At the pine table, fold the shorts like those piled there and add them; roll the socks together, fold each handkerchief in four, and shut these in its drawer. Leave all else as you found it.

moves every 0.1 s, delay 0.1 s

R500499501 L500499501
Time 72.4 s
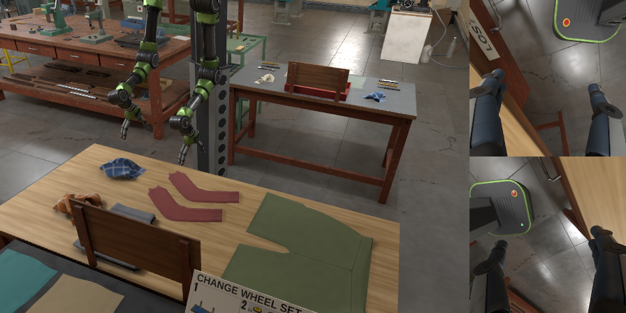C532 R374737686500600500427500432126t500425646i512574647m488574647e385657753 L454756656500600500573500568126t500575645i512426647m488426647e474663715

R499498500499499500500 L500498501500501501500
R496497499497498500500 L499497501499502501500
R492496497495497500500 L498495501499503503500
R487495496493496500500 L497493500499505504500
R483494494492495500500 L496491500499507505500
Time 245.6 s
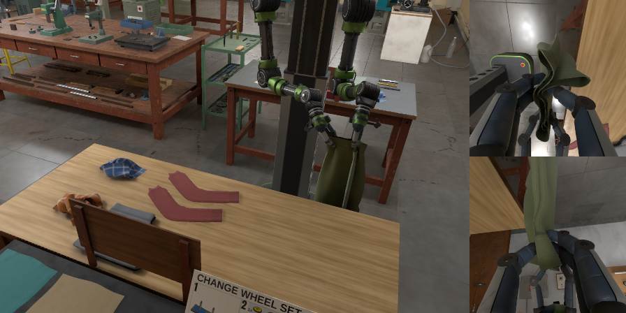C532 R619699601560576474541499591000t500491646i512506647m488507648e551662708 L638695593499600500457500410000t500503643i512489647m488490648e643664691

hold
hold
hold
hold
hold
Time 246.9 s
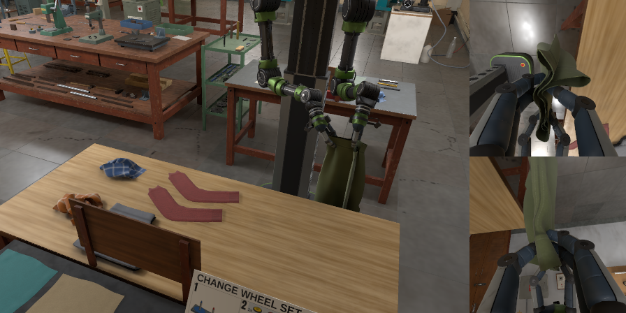C532 R619699601560576474541499591000t500491646i512506647m488507648e551662708 L638695593499600500457500410000t500503643i512489646m488490648e643664691

L502499500
R497503502e499504501 L502502500e500504499
R497509502e499510501 L502508500e500510499
R496517502e499518501 L502515500e500517499
R496523502e499523501 L502522500e500522500
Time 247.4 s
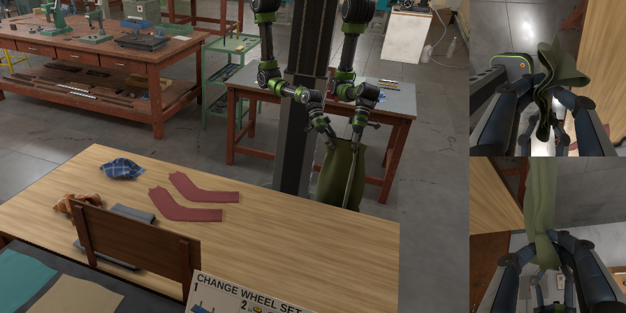C532 R619702601560576474541499591000t500491646i512506647m488507648e551664708 L638698593499600500457500410000t500503643i512489646m488490648e643667691

R496529503e499525501 L502527500e500525501
R497530503e499526501 L502528500e500525501
R497528503e499526501 L502526501e500525500
R497526503e499526501 L502524501e500525500
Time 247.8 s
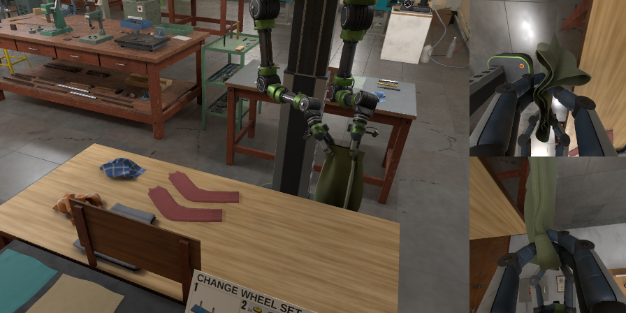C532 R619712601560576474541499591000t500491646i512506647m488507648e551673708 L638708593499600500457500410000t500503643i512489646m488490648e643676691

R497525502e499526501 L502524501e500525500
R497526502e499526501 L502524500e500525499
R496525502e499526501 L502523500e500525499
R496525502e499526501 L502523500e500525499
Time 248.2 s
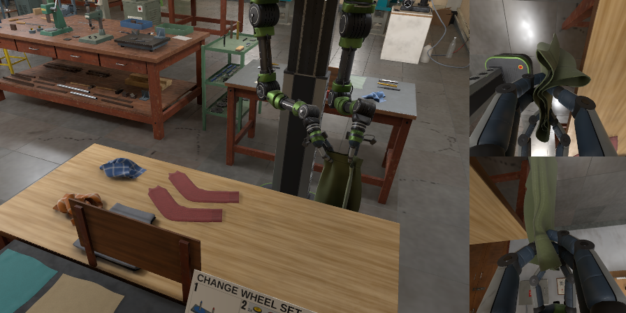C532 R619721601560576474541499591000t500491646i512506647m488507648e551682708 L638717593499600500457500410000t500503643i512489646m488490648e643685692

R496525502e499526501 L501523500e500525499
R497525503e499526501 L502524500e500525499
R497525503e499526501 L502524500e500525499
R497524503e499526501 L502523501e500525499
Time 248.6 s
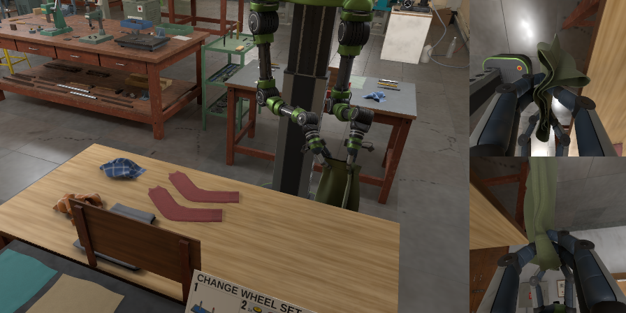C532 R619730601560576474541499591000t500491646i512506647m488507648e551691708 L638726593499600500457500410000t500503643i512489646m488490648e643693692

R497524502e499526501 L502522501e500526499
R497524502e499526501 L502523501e500526499
R497524502e499526501 L502523500e500526499
R497523502e499526501 L502522500e500526498
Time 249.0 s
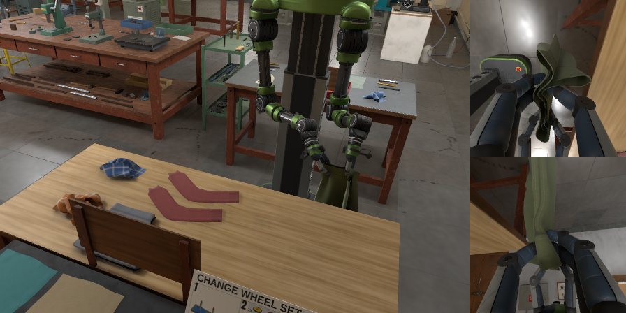C532 R619738601560576474541499591000t500491646i512506647m488507648e551700708 L638734593499600500457500410000t500503643i512489646m488490648e643702692

R497519502e499526501 L502517500e500526497
R497513502e499520501 L502511500e500520498
hold
hold
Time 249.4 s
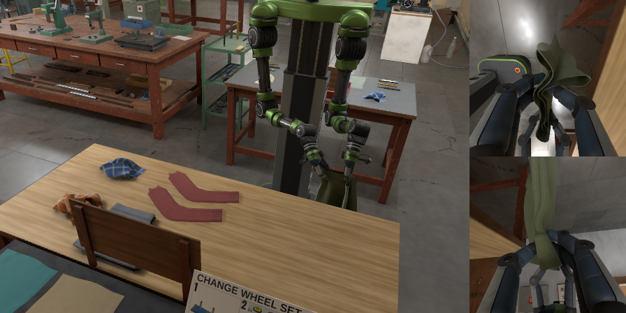C532 R619744601560576474541499591000t500491646i512506647m488507648e551707708 L638740593499600500457500410000t500503643i512489647m488490648e643709691

hold
hold
hold
B500502500
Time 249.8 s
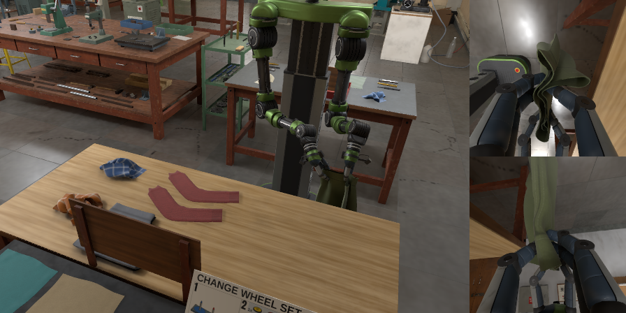C532 R619744601560576474541499591000t500491646i512506647m488507648e551707708 L638739593499600500457500410000t500503643i512489646m488490648e643709691

B500510500
B500523500
B500537500
B500545500
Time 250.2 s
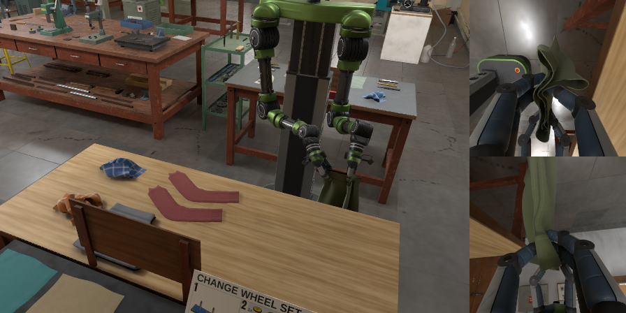C532 R626743599560576474541499591000t500491646i512506647m488507648e560707704 L645739590500600500457500410000t500503643i512489647m488490648e652709688

B500547500
B500541500
L500498501499499499500 B500530500
B500515500
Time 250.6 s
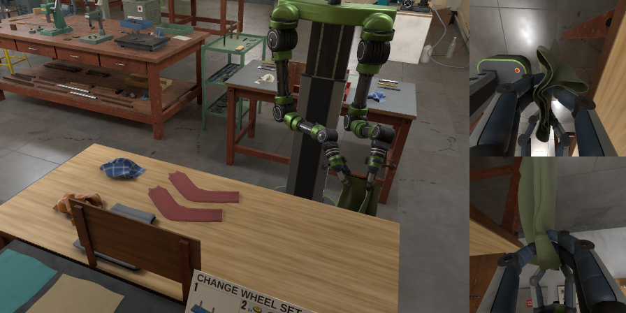C532 R645744591559577475541499591000t500491646i512506647m488507648e577707698 L664740582499600500458500409000t500503643i512489646m488490648e668709681

B504500500
B513487500
B523477500
B532469500
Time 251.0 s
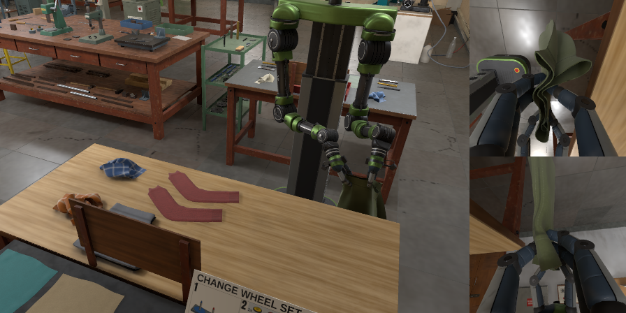C532 R638743589559576474541499591000t500491646i512506647m488507648e571707695 L658739580499600499458499409000t500503643i512489647m488490648e663709678

B539464500
B542462500
B541463500
B536467500
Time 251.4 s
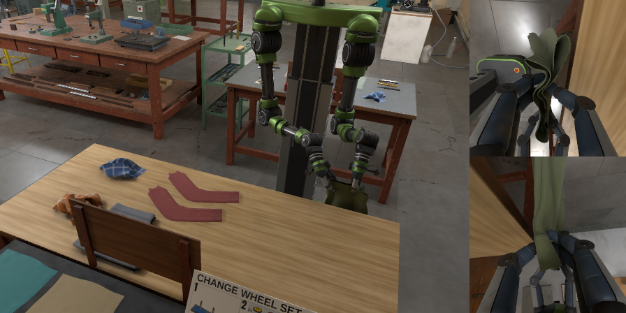C532 R616744577560576475541499591000t500491646i512506647m488507648e549707684 L635740568500600500458500409000t500503643i512489647m488490648e641709667

R499499504 B528474500
B518483500
B508493500
B509495500
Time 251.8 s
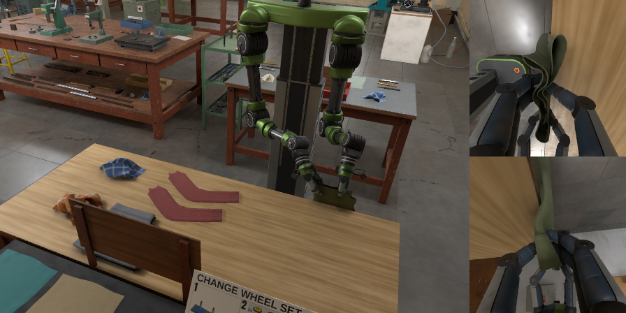C532 R605744572560576474541499591000t500491646i512506647m488507648e538707679 L624740564500600500458500409000t500503643i512489647m488490648e630709663

B520488500
B533480500
B540477499
B539477499
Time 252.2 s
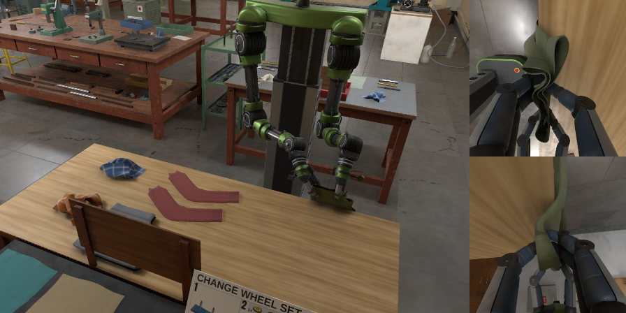C532 R595744564559576474541499591000t500491646i512506647m488507648e527707670 L614739555499600500458499409000t500503643i512489647m488490648e619709653

L500499498 B531482500
B517490500
hold
hold
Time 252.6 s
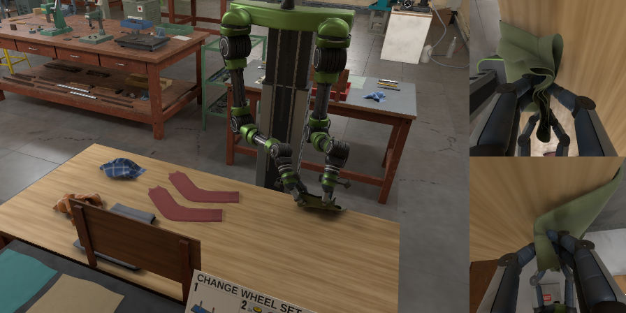C532 R585744557560576474541499591000t500491646i512506647m488507648e519707664 L604740548500600500458500409000t500503643i512489647m488490648e611709647

hold
hold
hold
hold
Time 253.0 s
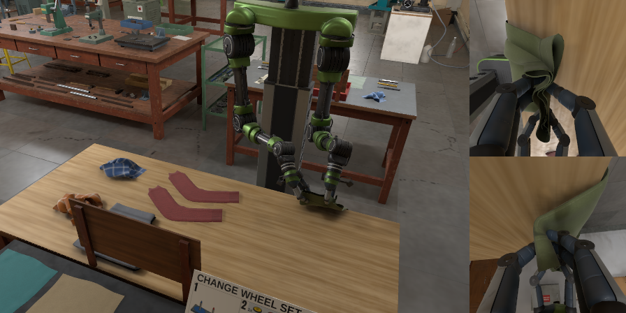C532 R587744558560576474541499591000t500491646i512506647m488507648e520707664 L606740549500600500458500409000t500503643i512489647m488490648e611709647

hold
hold
hold
hold
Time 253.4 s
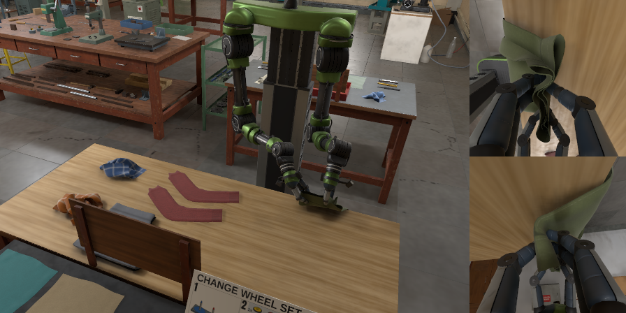C532 R587744558560576474541499591000t500491646i512506647m488507648e519707664 L606739549500600500458500409000t500503643i512489647m488490648e611709647

hold
R499499501500500500500 L499499501500500500500
hold
L500498501
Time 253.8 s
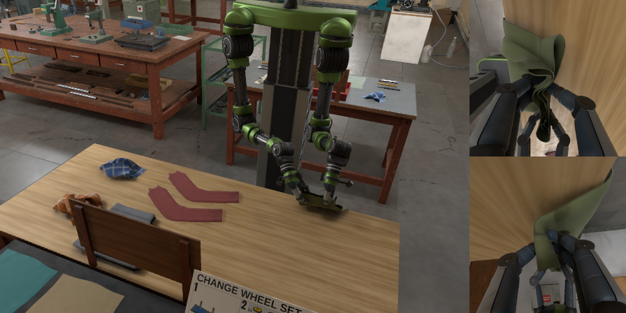C532 R587744557559576475541499591000t500491646i512506647m488507648e520707664 L606740549500600500458500409000t500503643i512489647m488490648e611709647

hold
hold
hold
hold
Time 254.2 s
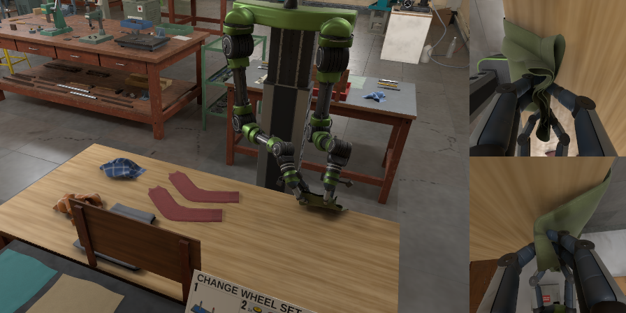C532 R587744558560576475541499591000t500491646i512506647m488507648e520707664 L606739549499600500458500409000t500503643i512489647m488490648e611709647

hold
hold
hold
R499500501
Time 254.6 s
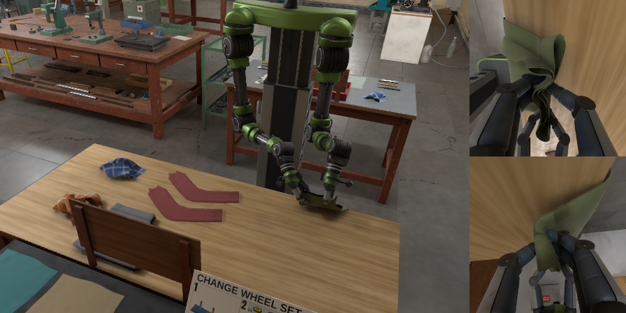C532 R587744558560576475541499591000t500491646i512506647m488507648e520707664 L606739549499600500458500409000t500503643i512489647m488490648e611709647

hold
hold
hold
hold
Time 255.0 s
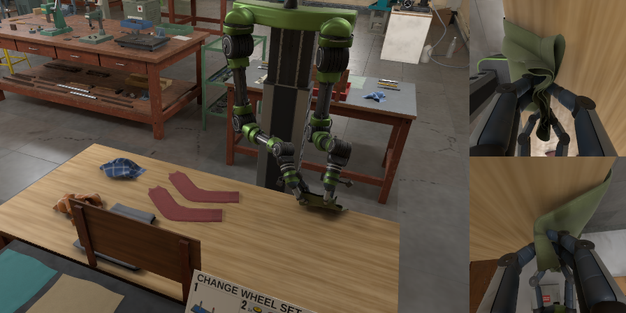C532 R587744557560576475541499591000t500491646i512506647m488507648e520707664 L606739549499600500458500409000t500503643i512489647m488490648e611709647

hold
hold
hold
hold
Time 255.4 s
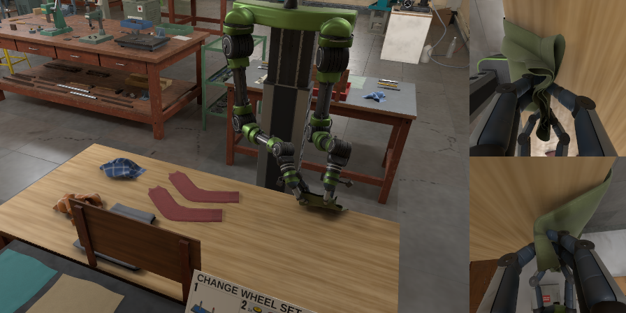C532 R587744557560576475541499591000t500491646i512506647m488507648e520707664 L606739549499600500458500409000t500503643i512489647m488490648e611709647

hold
hold
hold
hold
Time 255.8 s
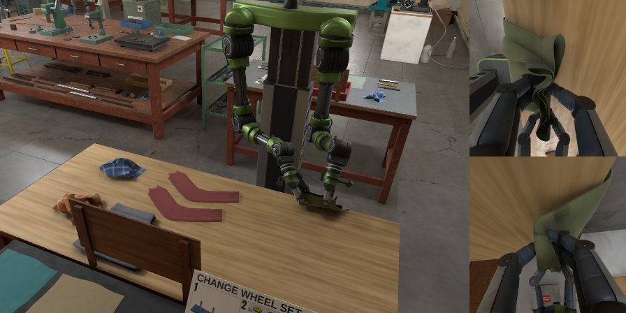C532 R587744557560576475541499591000t500491646i512506647m488507648e520707664 L606739549499600500458500409000t500503643i512489647m488490648e611709647

hold
hold
hold
hold
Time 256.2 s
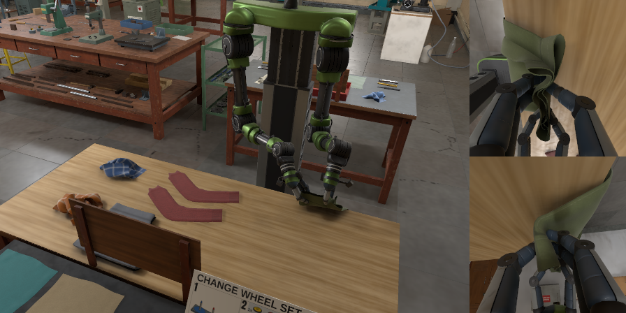C532 R587744557560576475541499591000t500491646i512506647m488507648e520707664 L606739549499600500458500409000t500503643i512489647m488490648e611709647

hold
hold
hold
hold
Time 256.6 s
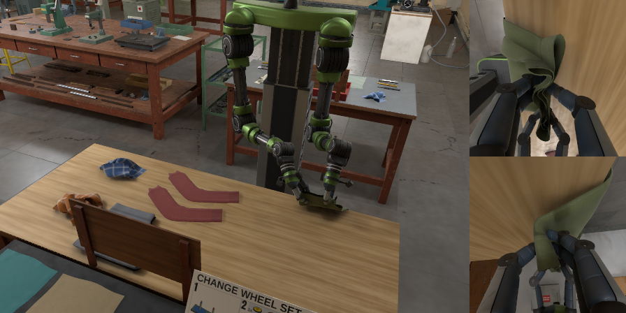C532 R587744557560576475541499591000t500491646i512506647m488507648e520707664 L606739549499600500458500409000t500503643i512489647m488490648e611709647

hold
hold
hold
hold
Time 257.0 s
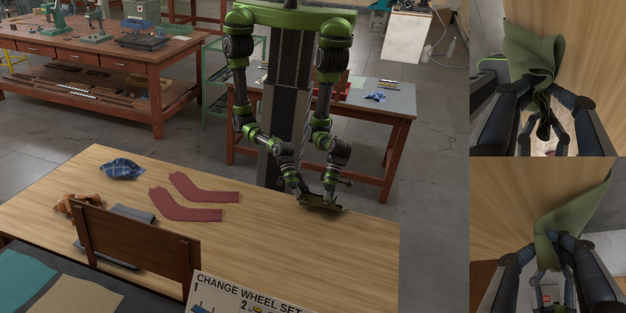C532 R587744557560576475541499591000t500491646i512506647m488507648e520707664 L606739549499600500458500409000t500503643i512489647m488490648e611709647

hold
hold
hold
hold
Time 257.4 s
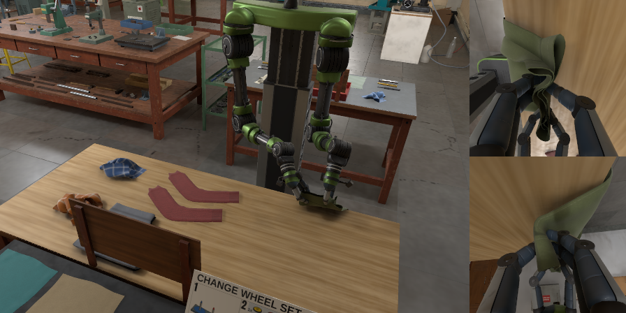C532 R587744557560576475541499591000t500491646i512506647m488507648e520707664 L606739549499600500458500409000t500503643i512489647m488490648e611709647

hold
hold
hold
hold
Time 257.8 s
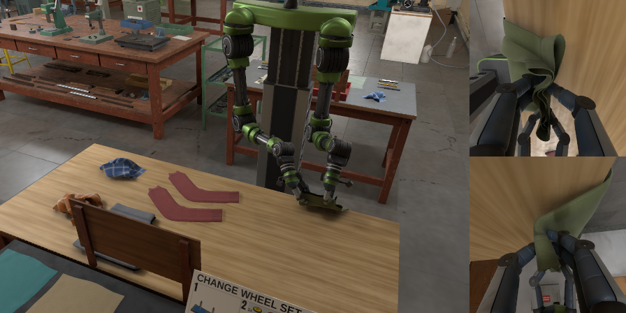C532 R587744557560576475541499591000t500491646i512506647m488507648e520707664 L606739549499600500458500409000t500503643i512489647m488490648e611709647

hold
hold
hold
hold
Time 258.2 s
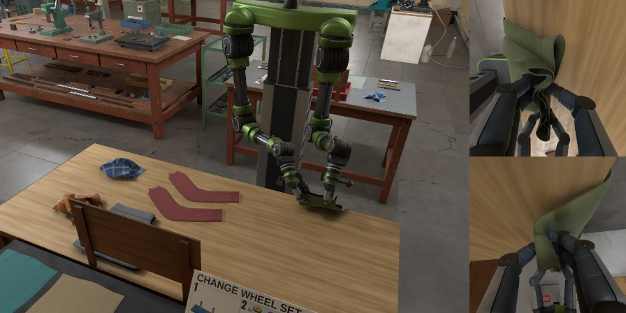C532 R587744557560576475541499591000t500491646i512506647m488507648e520707664 L606739549499600500458500409000t500503643i512489647m488490648e611709647

hold
hold
hold
hold
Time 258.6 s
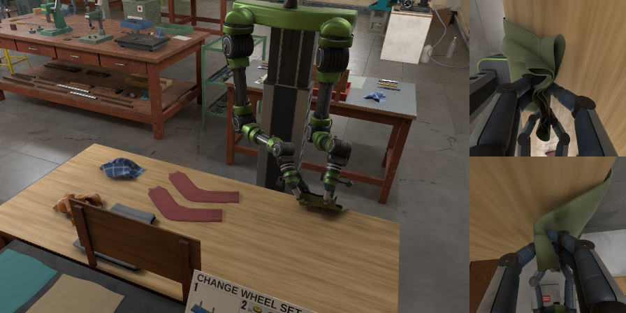C532 R587744557560576475541499591000t500491646i512506647m488507648e520707664 L606739549499600500458500409000t500503643i512489647m488490648e611709647

B501500500
B507500500
B517499500
R498500499 B528498500
B537498500
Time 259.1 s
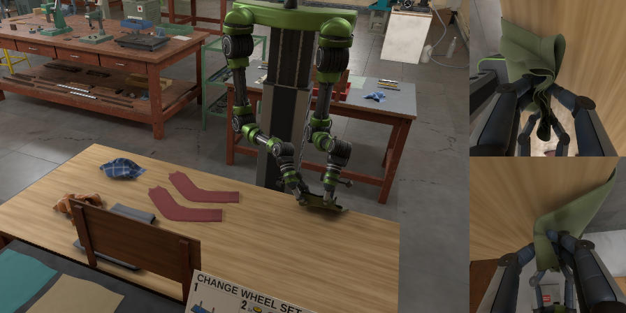C532 R585743554559576474541499591000t500491646i512506647m488507648e517707657 L604739545499600500458499409000t500503643i512489647m488490648e608709641

B546498500
B552498500
B555497500
B556497500
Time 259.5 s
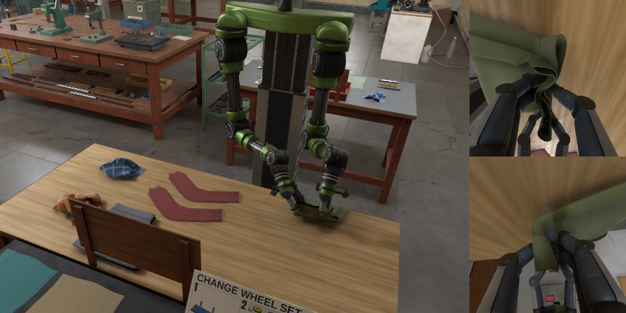C532 R576744534560576475541499591000t500491646i512506647m488507648e508707637 L595739525499600500458500409000t500503643i512489647m488490648e599709621

B555497500
B551497499
B546498499
B538498500
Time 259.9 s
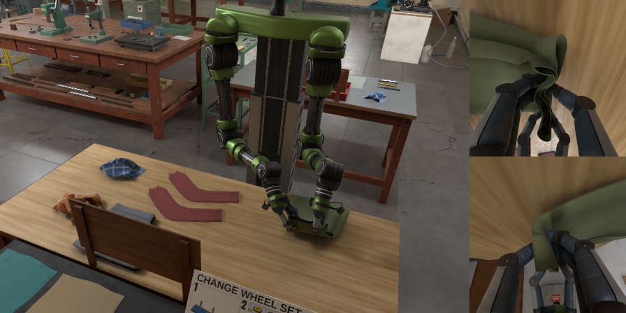C532 R566744512560576475541499591000t500491646i512506647m488507648e498707617 L585740503500600500458500409000t500503643i512489647m488490648e590709600

B529499500
B518499500
hold
hold
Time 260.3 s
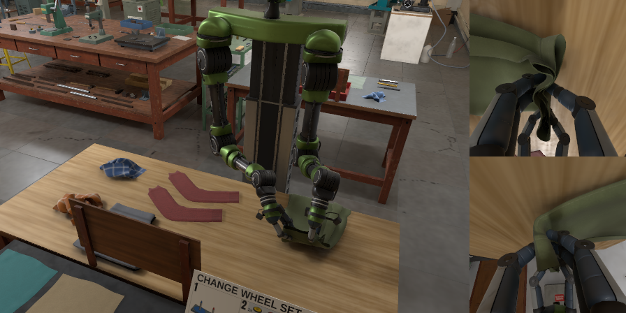C532 R561744502560576475541499591000t500491646i512506647m488507648e495707609 L580740493500600500458500409000t500503643i512489647m488490648e586709592

L501498503
hold
hold
hold
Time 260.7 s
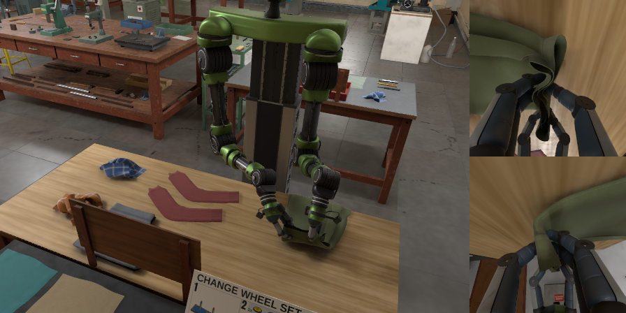C532 R562744503559576474541499591000t500491646i512506647m488507648e495707609 L581739495499600500458500409000t500503643i512489647m488490648e586709592

hold
hold
hold
R500499501 L500498501
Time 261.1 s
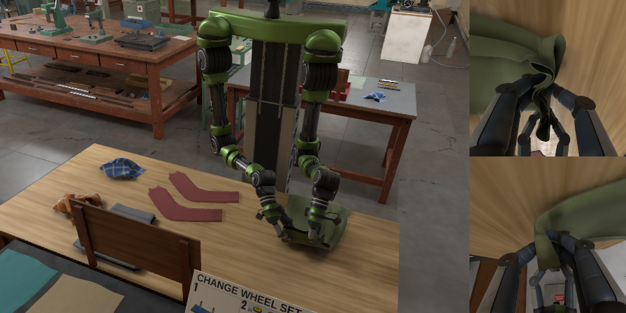C532 R562744502560576475541499591000t500491646i512506647m488507648e495707609 L581739494499600500458500409000t500503643i512489647m488490648e586709592

hold
hold
R497499497 L497499497
R494499493 L495499493
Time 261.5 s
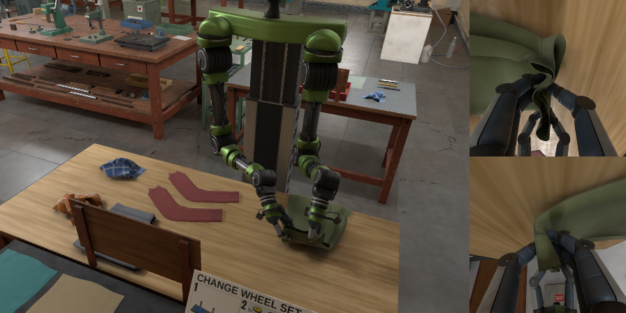C532 R562744502559576474541499591000t500491646i512506647m488507648e495707608 L581739494500600500458500409000t500503643i512489647m488490648e586709592

R490500486 L491499486
R486500480 L487500480
R484500474 L484500474
R482500470 L482500470
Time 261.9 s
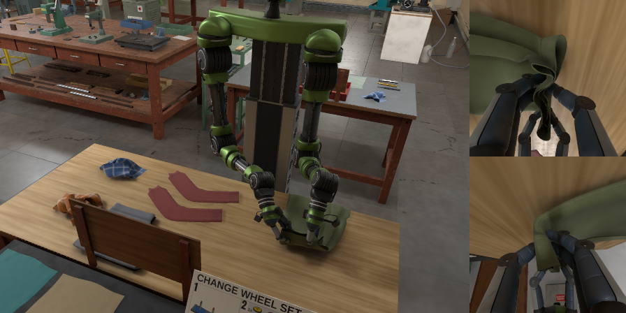C532 R558744497559576475541499591000t500491646i512506647m488507648e495705604 L577739488500600500458500409000t500503643i512489647m488490648e586709585

R481500469 L481500469
R480499469 L481500468
R480499469 L481499468
R480500469 L481499468
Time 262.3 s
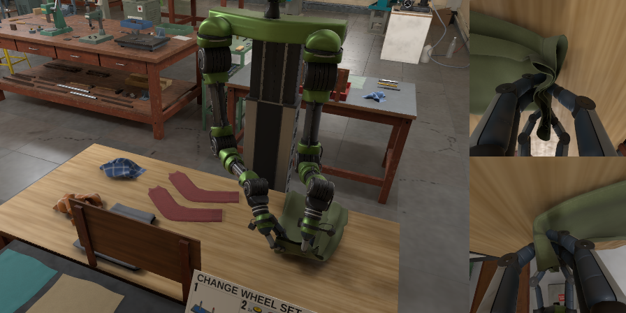C532 R552744486560576475541499591000t500491646i512506647m488507648e496703596 L571740477500600501458500409000t500503643i512489647m488490648e585708574

R480500468 L481499469
R480499468 L481499469
R480499468 L481499468
R480499469 L481500468
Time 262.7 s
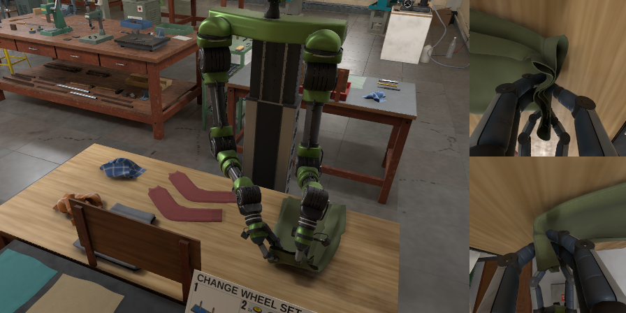C532 R545745474560576475541499591000t500491646i512506647m488507648e495699587 L564740466500600501458500409000t500503643i512489647m488490648e583706563

R482500471 L482500471
R483500474 L484499474
R487499480 L488499480
R490498486 L491499486
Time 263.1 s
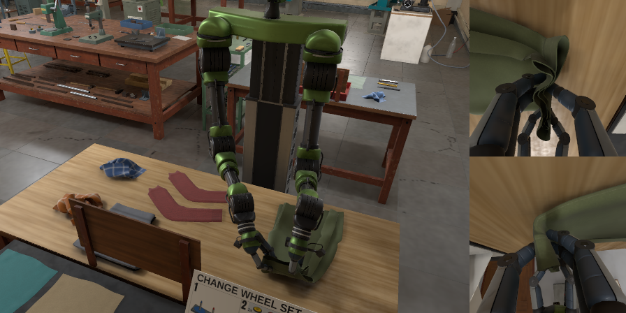C532 R539745464560576475541499591000t500491646i512506647m488507648e495694578 L558741455500600501458500409000t500503643i512489647m488490648e580703554

R494498493 L495499493
hold
L499498500
R499499501
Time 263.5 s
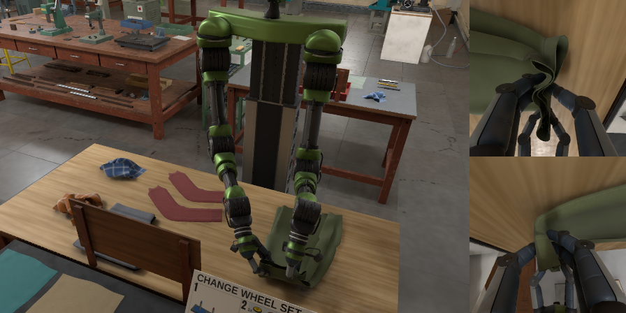C532 R537745461560576474541499591000t500491646i512506647m488507648e495692576 L556741453500600500458500409000t500503643i512489647m488490648e580702552

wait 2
L500500501t500480487i500520490m500523488
Lt500495496i500508496m500510494
Lt500514501i500494499m500494498
Lt500520502i500489500m500488499
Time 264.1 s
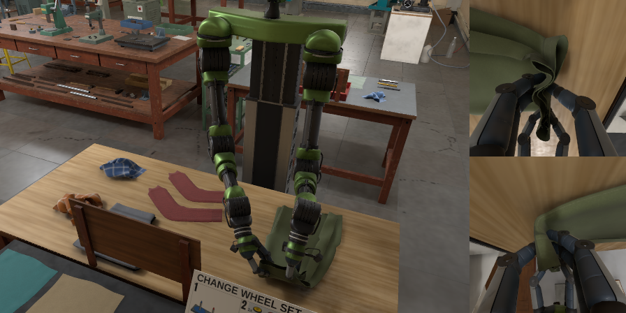C532 R537745461559576474541499591000t500491646i512506647m488507648e495692576 L556741452500600500458500409000t500504643i512489646m488490648e580702552

Lt500521502i500488500m500487499
Lt500513502
Lt500504500i500497500m500497500
Lt500499500
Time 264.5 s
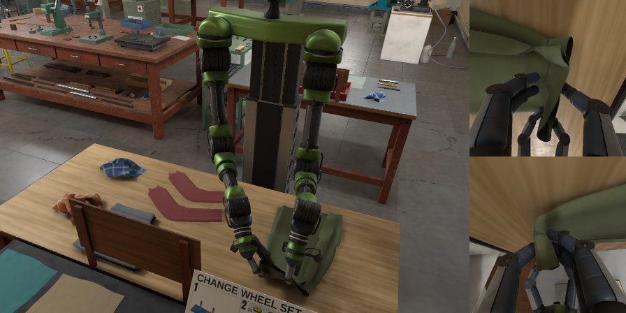C532 R537745461559576474541499591000t500491646i512506647m488507648e494692576 L556741452500600500458500409031t500525645i512477646m488477646e580702552

Lt500498500
hold
L500499501
L501499500
L503499500
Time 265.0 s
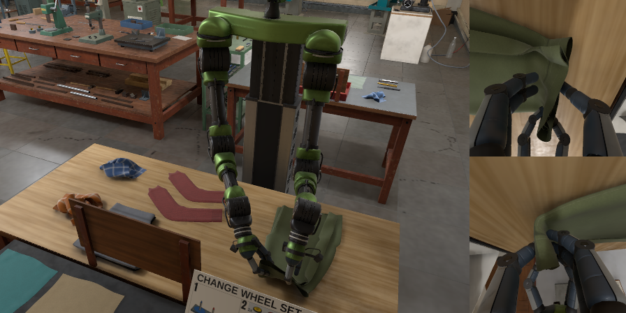C532 R537745461559576474541499591000t500491646i512506647m488507648e494692576 L556741452500600500458500409029t500523645i512478646m488478646e580702552

L505500499
L507501499
L508501498
L510502497
